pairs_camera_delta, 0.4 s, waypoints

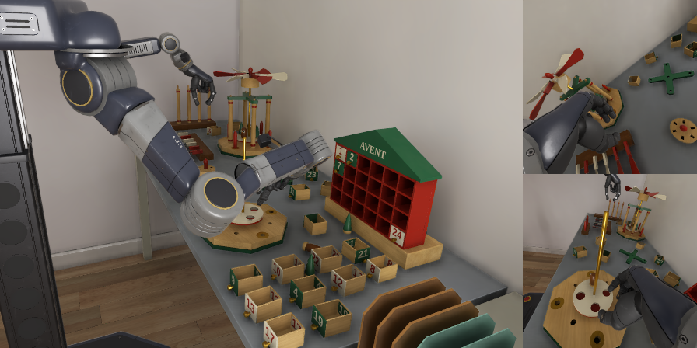R -3 55 1078, -47 81 37, -7 -45 89, 24, tips 15 20 125, 15 74 126, 7 43 74, -10 41 64, -21 40 58. L -218 -270 1520, -4 93 37, -90 13 -41, 26, tips 15 -26 125, 24 -67 125, 7 -67 125, -10 -40 66, -21 -39 59. Base. Camera 568, 4 -93 -37

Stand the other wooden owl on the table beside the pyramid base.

R: position x=+5 y=+3 z=-2 rotation rx=+0.0 ry=+0.4 rz=+0.4 grip=-3 thumb thumb_x=+0 thumb_y=+3 thumb_z=+0 index index_x=+0 index_y=-3 index_z=-1 middle middle_x=+0 middle_y=+0 middle_z=+0 ring ring_x=+0 ring_y=-1 ring_z=+1 little little_x=+0 little_y=-1 little_z=+1 | L: position x=+0 y=+0 z=+0 rotation rx=-0.3 ry=+0.6 rz=-0.4 thumb thumb_x=+0 thumb_y=+0 thumb_z=+0 index index_x=+0 index_y=+0 index_z=+0 middle middle_x=+0 middle_y=+0 middle_z=+0 ring ring_x=+0 ring_y=-2 ring_z=-1 little little_x=+0 little_y=+0 little_z=+0 | base forward=+0 left=-1 turn_left=+0.0
